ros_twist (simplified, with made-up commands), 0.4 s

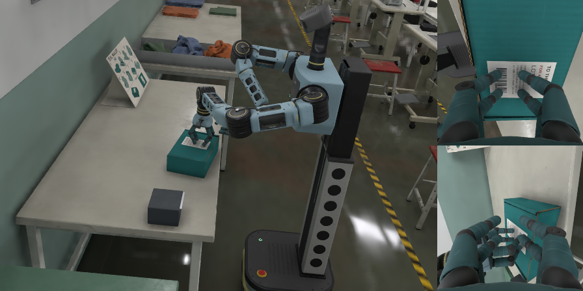R 406 -68 923, 87 -14 -47, -46 8 -88, 28, tips 19 -22 131, 19 22 131, -19 22 131, -19 -22 131. L 487 4 875, 3 0 -100, 99 -16 3, 25, tips 18 20 131, 19 -21 131, -19 -21 131, -19 21 131. Base. Camera 390 1720 1807, 1 -88 -48, -99 -6 8

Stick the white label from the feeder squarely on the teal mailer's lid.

right_twist: {linear: {x: 0.000, y: 0.000, z: 0.000}, angular: {x: 0.00, y: 0.00, z: 0.00}}
right_gripper: {position: 0.028}
right_thumb: {thumb_x: 0.000, thumb_y: 0.000, thumb_z: 0.000}
right_index: {index_x: 0.000, index_y: 0.000, index_z: 0.000}
right_middle: {middle_x: 0.000, middle_y: 0.000, middle_z: 0.000}
right_ring: {ring_x: 0.000, ring_y: 0.000, ring_z: 0.000}
left_twist: {linear: {x: -0.001, y: 0.000, z: -0.008}, angular: {x: 0.00, y: 0.00, z: 0.00}}
left_gripper: {position: 0.025}
left_thumb: {thumb_x: 0.000, thumb_y: 0.000, thumb_z: 0.000}
left_index: {index_x: 0.000, index_y: 0.000, index_z: 0.000}
left_middle: {middle_x: 0.000, middle_y: 0.000, middle_z: 0.000}
left_ring: {ring_x: 0.000, ring_y: 0.000, ring_z: 0.000}
cmd_vel: {linear: {x: 0.000, y: 0.000}, angular: {z: 0.000}}
